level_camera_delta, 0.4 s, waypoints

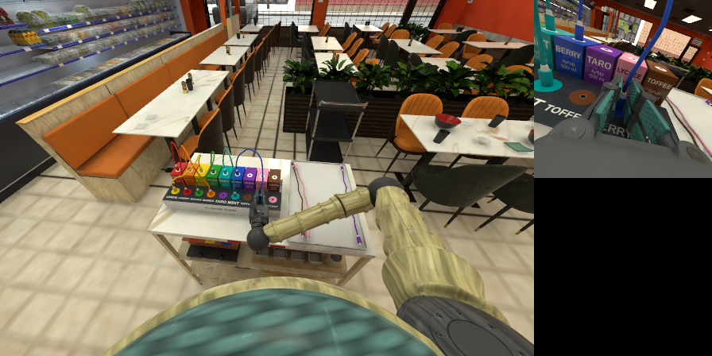R -33 687 550, 0 12 99, 100 -1 0, 14. Base. Head -11 46. Camera 1686, 0 72 70, 100 0 0

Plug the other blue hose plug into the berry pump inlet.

R499500500500500500513 B500500500
